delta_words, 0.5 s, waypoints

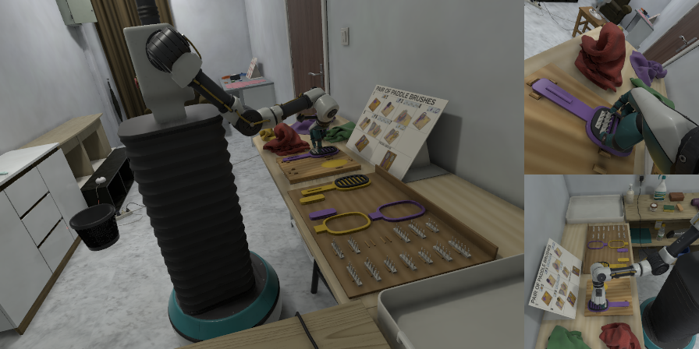R 177 469 1204, 1 100 0, -19 0 98, 27, tips 15 18 124, 14 74 125, 7 45 62, -10 43 56, -22 41 51. Base. Camera 525, -6 42 90, 99 14 0

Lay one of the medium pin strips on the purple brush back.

R down 1 open 10t500493500i500508500m500499506r501497505l501497504 B500500500
